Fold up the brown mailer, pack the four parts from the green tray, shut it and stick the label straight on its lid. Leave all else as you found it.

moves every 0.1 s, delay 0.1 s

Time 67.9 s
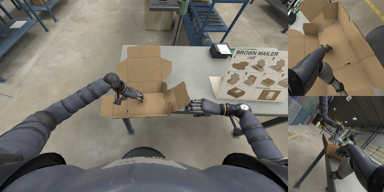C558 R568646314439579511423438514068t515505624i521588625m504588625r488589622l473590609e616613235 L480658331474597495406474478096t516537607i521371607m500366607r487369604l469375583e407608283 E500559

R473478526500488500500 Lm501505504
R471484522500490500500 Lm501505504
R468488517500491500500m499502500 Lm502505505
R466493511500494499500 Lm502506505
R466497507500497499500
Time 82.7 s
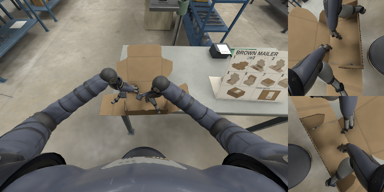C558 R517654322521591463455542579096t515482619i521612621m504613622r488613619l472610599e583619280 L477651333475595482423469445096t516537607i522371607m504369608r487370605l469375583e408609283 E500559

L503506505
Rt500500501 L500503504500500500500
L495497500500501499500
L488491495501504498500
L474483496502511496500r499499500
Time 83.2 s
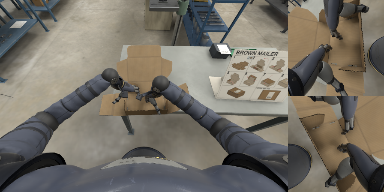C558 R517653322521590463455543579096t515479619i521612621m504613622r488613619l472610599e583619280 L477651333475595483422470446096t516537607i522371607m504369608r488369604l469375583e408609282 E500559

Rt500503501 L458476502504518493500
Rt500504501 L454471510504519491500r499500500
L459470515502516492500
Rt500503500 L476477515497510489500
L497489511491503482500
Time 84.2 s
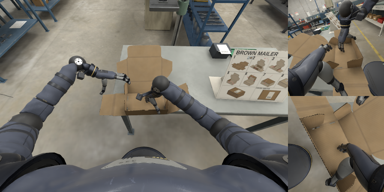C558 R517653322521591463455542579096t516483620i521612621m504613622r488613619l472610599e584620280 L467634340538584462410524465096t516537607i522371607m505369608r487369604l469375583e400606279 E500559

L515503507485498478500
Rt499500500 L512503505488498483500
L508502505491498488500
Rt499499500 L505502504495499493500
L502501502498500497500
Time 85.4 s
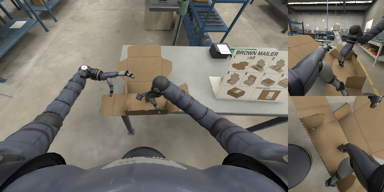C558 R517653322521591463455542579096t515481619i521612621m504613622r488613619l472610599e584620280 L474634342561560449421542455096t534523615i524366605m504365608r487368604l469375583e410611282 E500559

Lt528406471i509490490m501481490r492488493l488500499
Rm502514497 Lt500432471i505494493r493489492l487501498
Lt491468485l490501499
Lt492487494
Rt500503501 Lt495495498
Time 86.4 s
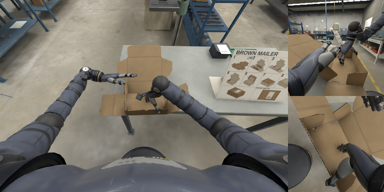C558 R517653322521591463455542579096t515483620i521612621m504613622r488613619l472610599e584619280 L474639342560563451420543458048t569412587i534354593m505344599r477352594l451376582e411612282 E500559

Rt499500500 L500528496503500500500
Rm501514496 L500525493504500500500
Rt499499501 L500517491507500501500
L500511490510499502500
Rt499500500 L501509491514498502500e487505480
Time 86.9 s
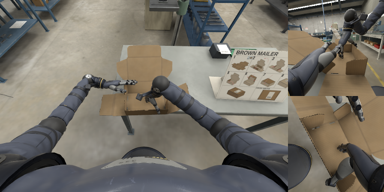C558 R517653322521591463455542579096t515482620i521612621m504613622r488613619l472610599e584620280 L474651338559570459419547464048t569412587i534354593m505344599r477352594l451376582e411616275 E500559

L501508491513499502500l499500500
L501506490509499501500
L501505489505499500500
L501505488503500500500
L501505487
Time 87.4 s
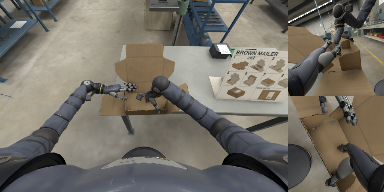C558 R517653322521591463455542579096t515482619i521612621m504613622r488613619l472610599e584620280 L474654332558577475419551471048t569412587i534354593m505344599r477352594l450375581e406618266 E500559

L501504486
L501505487499500500500
Rt499500501 L501505487l501501501
L501506488l501502502
L501508489499500500500
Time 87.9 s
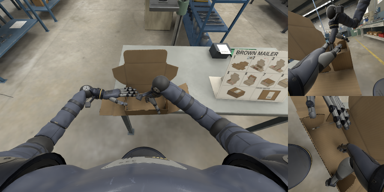C558 R517653322521591463455542579096t515481620i521612621m504613622r488613619l472610599e584620280 L475655325558578476419552472048t569412587i534354593m505344599r477352594l451376582e404619259 E500559

Rm502513496 L501509493502500501500
L501511498505500501500l499500499
L501511501505499501500l499500498
Rt500503501 L501510500l499500498
Rt500504501 Ll499499497
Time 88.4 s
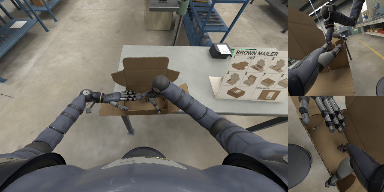C558 R517653322521590463456543579096t514480619i521612621m504613621r488613619l472610599e583619280 L476658323557580484419553476048t569412586i534354593m505344599r477352594l451377583e404620256 E500559

Ll499499496
Rt500503500 Ll499499496
Ll499499496
Ri500499501m501511498r500497501l500499501 Ll499499496
R501499497t500498500i500491505m500495504r500489503l500489507 Lt500502502l500499496
R501486493t500497499i500488504m500490504r500486503l500487508 Ll500499497
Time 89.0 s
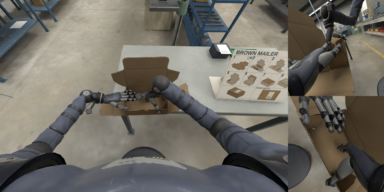C558 R517653321522590463456543578096t515483620i521610622m504615622r488609620l472607601e584619280 L476658323557580484419553476047t568411585i534354593m505344599r477352594l450374578e404620255 E500559

R501474493497499500500i500487503m500484503 L500506500l500499497
R502466495499498501500i500491501m500486501r500488500l500491504e504491511 Lt500502503l499500497
R510471495502495506500i500493500m500487500r500489500l500497501e523486506 Lt500503503l499500497
R520481493504491512500i500494500m500489500r500496500l500497501e542488489 Lt500503504l499500497
R531487489505487519500i500495500m500495500r499497500l500497501 Ll499500498
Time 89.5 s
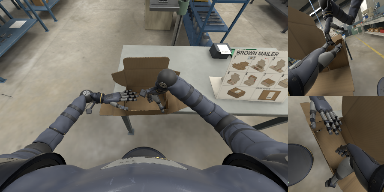C558 R520640318518592465448539576096t515480619i521594625m504594625r488591622l472594607e588616283 L476658322558580484419553476047t569411585i534354593m505344599r477352594l450373577e404620255 E500559

R539490486507484524500t500506502i500496500e563491446 Lt500503504l499500498
R544493482509483527500t500520506i500490501m500496500r500498500l500498501e564486430 Ll499500498
R546496478510483527500t500506504i500498500m500498500e562473423 Ll499500498
R543503476511485523500t500506503i500501500e552463426 Lt500504504l499500498
R538511475512490518500t500503501e538461434 Ll499500498
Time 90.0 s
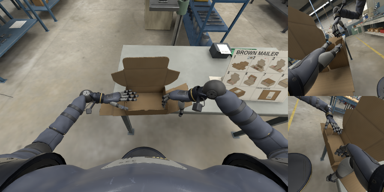C558 R543636307480596482417493556082t515490624i521587626m504588625r488589622l472591609e625603245 L476658323558580484419553476048t569412586i534354593m505344599r477352594l450373577e403620255 E500559

R534516475512493515500t500508501e525465442 Ll499500498
R534522477512494513500t500511501i500499500e509479445 Lt499503504l499500498
R537529479513496512500t500514502i500492500m500496500e485507439 Ll499500498
R540534480514497511500t500501500i500501500m500501500e469525442 Ll499500498
R543538488512497510500t500500499i500503500m500501500e469527464 Lt500504504l499500498
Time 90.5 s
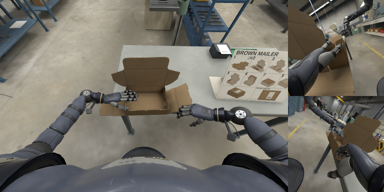C558 R562648296457590503418459541065t515505626i521584626m504586625r488589622l472591609e625599213 L476658323558580483419553476048t568412586i534354593m505344599r477352594l450374578e404620255 E500559

R542539500510497509500t500497499 Ll499500498
R536534513509498508500t500501499i500501500 Ll499500497
R528526523507498507500t500503500i500498500m500499500 Ll499500497
R517515530506498505500t500516500i500491500m500496500 Ll499500497
R507505532506498503500t499500500i500501500m500501500 Ll500500497
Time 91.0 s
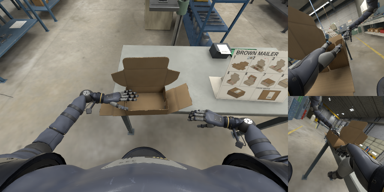C558 R578662304443581516425441530064t515508625i521585626m504587625r488589622l472591609e615612220 L476658323558580483419553476048t569412587i534354593m505344599r477352594l450374578e404620255 E500559

R496500526505498502500t500497500i500503500m500502500
R488495519503497501500
R487482516501494500500
R489468516500490500500e511492522 Ll500500501
R487463519500488500500 Ll500501503
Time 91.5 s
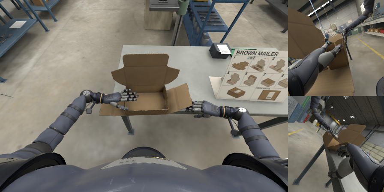C558 R574654315440579514424438519069t515505625i521588626m504589625r488589622l472591609e616614232 L476659322557580483419553475048t569412587i534354593m505344599r477352594l450373574e404620255 E500559

R482465523500487500500 Ll500501504
R476469526500486500500 Ll500502504
R474474526500486500500 Ll500502504
R472480522500488500500 Ll500502504
R469485517500491500500 Ll500502504
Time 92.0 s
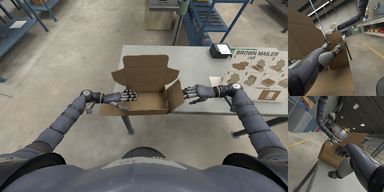C558 R561639327438579499421438499069t515505625i521588626m504589625r488589622l472591609e614613254 L476659322558580483419553475048t568412586i534354593m505344599r477352594l450374578e404620255 E500559

R468489512500493500500 Ll501503505
R468493508500494500500 Ll500504505
R473496505500496500500 Ll500504505
R478498503500498500500
R482501501500499500500 Lt501504504
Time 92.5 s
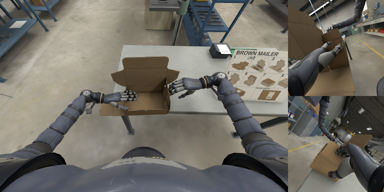C558 R546635330439579493421439491068t515505625i521587626m504588625r488589622l472591609e607615263 L476658322558580483419553476048t568412587i534354593m505344599r477352594l451377583e404620255 E500559

R483503501
R484506500 Ll499501501
R485508500i500502500
R485510500m500502501 Lt500504503
R486511500m500503501 Ll499501501
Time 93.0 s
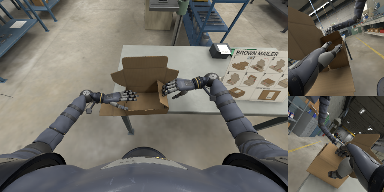C558 R538638330439579493422438491068t515505625i521589626m504586625r488589622l472591609e603618264 L476658323558580483419553476048t569412587i534354593m505344599r477352594l451377583e404620255 E500559

R488513500m500504501
R490515500e496503501 Lt501504504
R492516500m500503501 Lt500503504l499501501
R495515501
R497510501 Lt501504504
